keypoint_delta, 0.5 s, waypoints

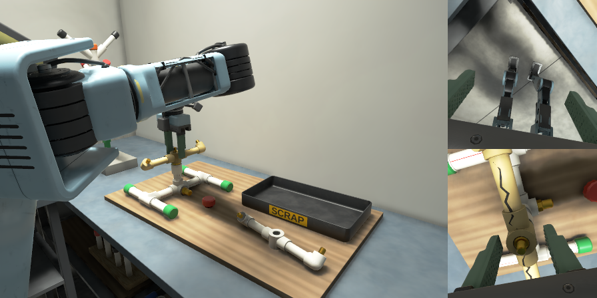R -159 282 898, -1 100 0, 70 1 -71, 51. L -518 182 754, 0 100 0, 99 0 -17, 110. Base. Camera 1235, -1 30 96, 100 4 0

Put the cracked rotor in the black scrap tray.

R500508500528501471472500528 L500500500 B500500500
